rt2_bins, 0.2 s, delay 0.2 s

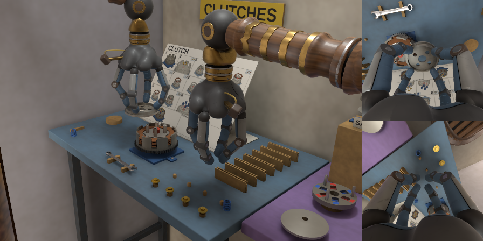R 534 -37 933, -1 0 -100, 2 100 0, 24, tips 0 -22 179, 22 0 179, 0 22 178, -22 0 179. L 683 287 958, 0 1 -100, -35 94 1, 72, tips 0 44 179, 48 2 180, 2 -48 179, -47 -2 179. Base. Camera -146 -354 1307, 80 48 -36, 52 -86 1

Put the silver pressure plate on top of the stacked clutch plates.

0 128 128 128 128 128 128 224 128 128 128 128 128 128 128 128 128 128 128 128 121 110 122 128 129 126 180 128 128 128 128 128 128 128 128 128 128 128 128 128 128 128
